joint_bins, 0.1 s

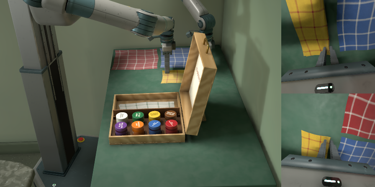R joints 68 -13 -109 70 -107 70 -104, 487 200 814, 0 0 -100, -23 97 0, 15. L joints 76 28 -113 69 87 -58 57, 679 240 814, 0 0 -100, -22 97 0, 14. Torso joints 847. Base. Camera 810 -1516 1751, -23 82 -52, 97 24 -5

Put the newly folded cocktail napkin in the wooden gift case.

128 128 128 128 128 128 127 25 128 128 128 128 128 128 128 23 128 128 128 128
